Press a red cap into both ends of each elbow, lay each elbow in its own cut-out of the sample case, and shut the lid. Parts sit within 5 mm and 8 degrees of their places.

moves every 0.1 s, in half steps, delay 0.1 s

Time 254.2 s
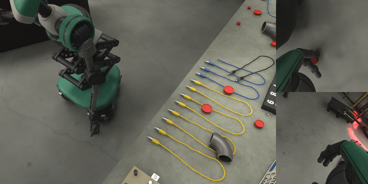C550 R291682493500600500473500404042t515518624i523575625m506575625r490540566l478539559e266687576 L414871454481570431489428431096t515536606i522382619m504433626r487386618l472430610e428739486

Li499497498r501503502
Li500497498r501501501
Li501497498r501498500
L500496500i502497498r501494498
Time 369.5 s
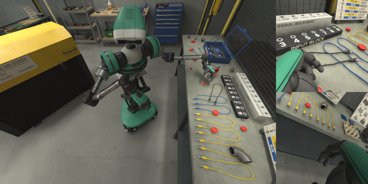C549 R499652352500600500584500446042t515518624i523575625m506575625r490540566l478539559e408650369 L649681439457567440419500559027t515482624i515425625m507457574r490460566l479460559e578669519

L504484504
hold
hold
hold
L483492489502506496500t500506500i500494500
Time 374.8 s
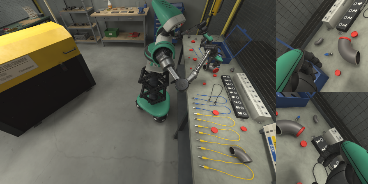C549 R648652445500600500597500523042t515518624i523575625m506575625r490540566l478539559e572650391 L667652528500600500420500560048t515496624i515411625m507457574r490460566l479460559e619650607

hold
L503504518504498498500
L507510541510494497500
L511518571517492493500
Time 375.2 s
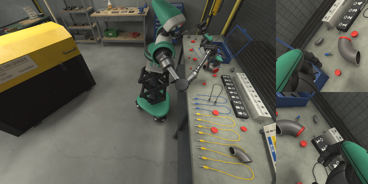C549 R648652445500600500597500523042t515518624i523575625m506575625r490540566l478539559e572650391 L667653529501600501420500560048t515496624i515411625m507457574r490460566l479460559e618650608

L515526595521488491500
L519528608525486492500
L518528610527486490500
L518530610527486490500
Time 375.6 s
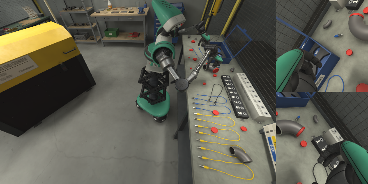C549 R648652445500600500597500523042t515518624i523575625m506575625r490540566l478539559e572650391 L671659551506598518415496552048t515496624i515411625m507457574r490460566l479460559e605643622

L518530610527486490500
L520530612527486490500
L520530612527486490500
L520530610527486490500
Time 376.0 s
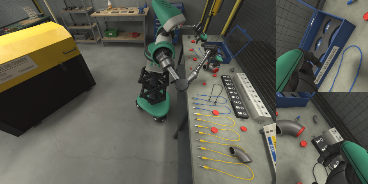C549 R648652445500600500597500523042t515518624i523575625m506575625r490540566l478539559e572650391 L676665575511592538409493542048t515496624i515411625m507457574r490460566l479460559e592629631

L518530610527486490500
L518530610527486490500
L520530610527486490500
L520532612527486490500
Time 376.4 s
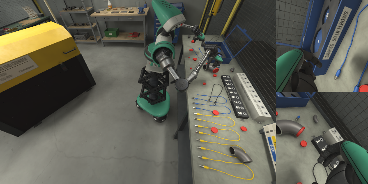C549 R648652445500600500597500523042t515518624i523575625m506575625r490540566l478539559e572650391 L680671596512583554406493532048t515496624i515411625m507457574r490460566l479460559e587618633

L520532612525486490500
L520532610525486490500
L520532610527486490500
L519532608527486490500
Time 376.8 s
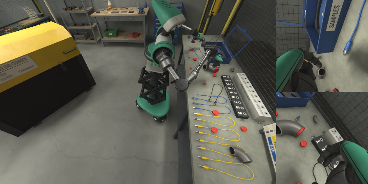C549 R648652445500600500597500523042t515518624i523575625m506575625r490540566l478539559e572650391 L685677621511571569402495521048t515496624i515411625m507457574r490460566l479460559e585614632

L519532602525486490500
L515526579521490491500
L510518553514494495500
L504508524
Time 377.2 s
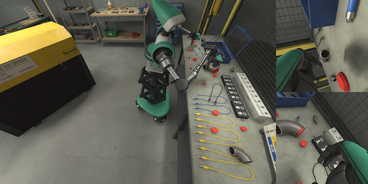C549 R648652445500600500597500523042t515518624i523575625m506575625r490540566l478539559e572650391 L689683644508556582401499511048t515496624i515411625m507457574r490460566l479460559e587621633

L502502506502498498500
hold
hold
L504512506500502500500
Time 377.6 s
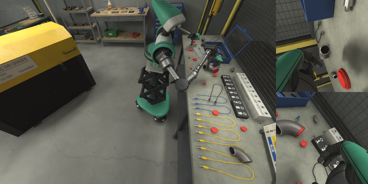C549 R648652445500600500597500523042t515518624i523575625m506575625r490540566l478539559e572650391 L690684646508554584400500509048t515496624i515411625m507457574r490460566l479460559e588622633

L509526515
L512540527500502500500
L514548535
L511544539500502500500
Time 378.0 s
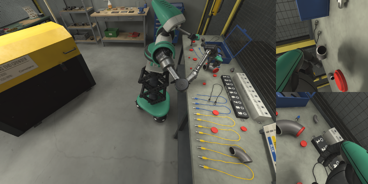C549 R648652445500600500597500523042t515518624i523575625m506575625r490540566l478539559e572650391 L691689649509555583401500510048t515496624i515411625m507457574r490460566l479460559e588626632

L507534537
L506526534
L504520530
L502514524
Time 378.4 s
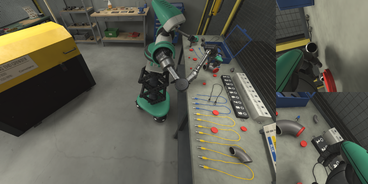C549 R648652445500600500597500523042t515518624i523575625m506575625r490540566l478539559e572650391 L694697657509555583401500511048t515496624i515411625m507457574r490460566l479460559e590632632

L501510516
hold
hold
L500500500
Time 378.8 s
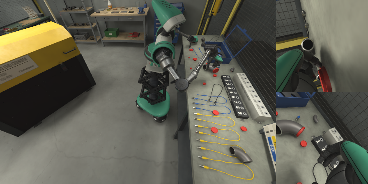C549 R648652445500600500597500523042t515518624i523575625m506575625r490540566l478539559e572650391 L694699661509555583401500511048t514496624i515410625m507457574r490460566l479460559e590634631

hold
Lt501497500i500504500
Lt501495500i500506500
Li500506500
Lt501495500i500506500
Lt501495500i500506500
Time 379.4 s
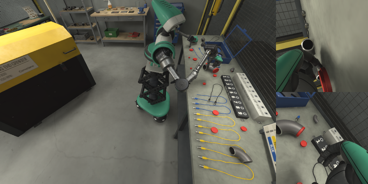C549 R648652445500600500597500523042t515518624i523575625m506575625r490540566l478539559e572650391 L694699661509555583401500511041t514493624i515416625m507457574r490460566l479460559e590634631

Li500506500
Lt501500500i500501500
Lt501495500i501504500m500500499
Lt501490500i501509500m500500497r500500497l500500498
Lt501488499i501511499
Li501511499m500500497r500500497l501500497
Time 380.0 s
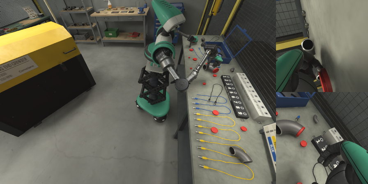C549 R648652445500600500597500523042t515518624i523575625m506575625r490540566l478539559e572650391 L694699661509555583401500511037t514490624i515420625m507457572r490460564l479460558e590634631

Lt501487499i501513498m500500497r500500497
Lm500500497r500500497l501500498
Li501512499m500500497r500500497l500500498
hold
Lm500500497r500499497l500500498
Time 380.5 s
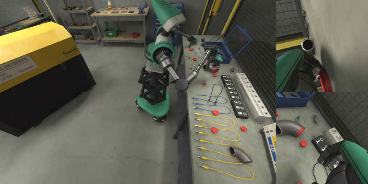C549 R648652445500600500597500523042t515518624i523575625m506575625r490540566l478539559e572650391 L694699661509555583401500511036t514490624i515420625m507457567r491460560l479460555e590634631

hold
L500498500m500500497l500499498
L500492500
L500482500m500499498r499499499
L500470500496500498500
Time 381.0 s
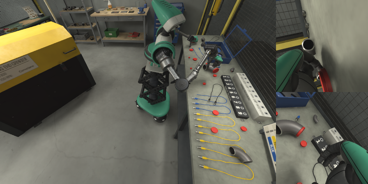C549 R648652445500600500597500523042t515518624i523575625m506575625r490540566l478539559e572650391 L694699661509555583401500511036t514490624i515420625m507456564r491459557l479459552e590633631

L500460502492498495500m500499499l500499499
L500462502481494491500r500499499
L502470502467488486500
L502480502457486481500
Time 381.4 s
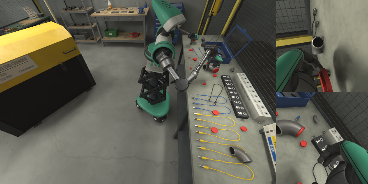C549 R648652445500600500597500523042t515518624i523575625m506575625r490540566l478539559e572650391 L694691660510565575400508506037t514490624i515420625m507455563r490458556l478458551e588625632

L502488504453484479500
L500492504451484479500
L500492504449484478500
L500492504449484478500
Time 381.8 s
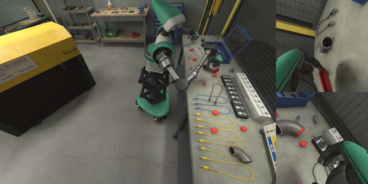C549 R648652445500600500597500523042t515518624i523575625m506575625r490540566l478539559e572650391 L695690660514586549403522489037t514490624i515420625m507455563r490458556l478458551e587618633

L500494504451484479500
L498496504451484479500
L498496504451484479500
L498496504451486479500
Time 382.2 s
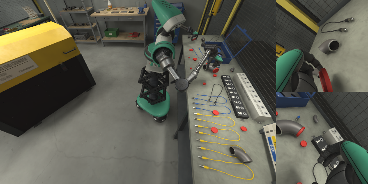C549 R648652445500600500597500523042t515518624i523575625m506575625r490540566l478539559e572650391 L695689660524595517410529468037t514490624i515420625m507455563r490458556l478458551e585615633

L498496504453486479500
L498498504465488484500
L500498502477492490500
L500500500482494493500
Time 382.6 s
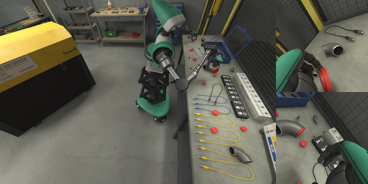C549 R648652445500600500597500523042t515518624i523575625m506575625r490540566l478539559e572650391 L695689659535594494417528452037t514490624i515420625m507455563r490458556l478458551e585613632

L498498502484494493500
L495498508484494493500e517474489
L498498504483494491500e535454480
L502500496471492486500
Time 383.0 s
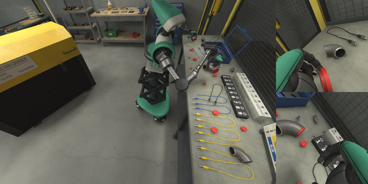C549 R648652445500600500597500523042t515518624i523575625m506575625r490540566l478539559e572650391 L695688660540591486420527446037t514490624i515420625m507455563r490458556l478458551e586610632

L502500494459488481500
L500500500451486479500
L498502504451484479500
L496504502451484479500
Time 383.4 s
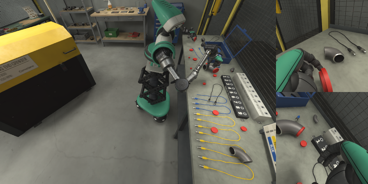C549 R648652445500600500597500523042t515518624i523575625m506575625r490540566l478539559e572650391 L696688659555574462431516430037t514490624i515420625m507455563r490458556l478458551e593608629

L498504500453484479500
L498512500459488483500
L498518500469490486500
L500520500483494491500
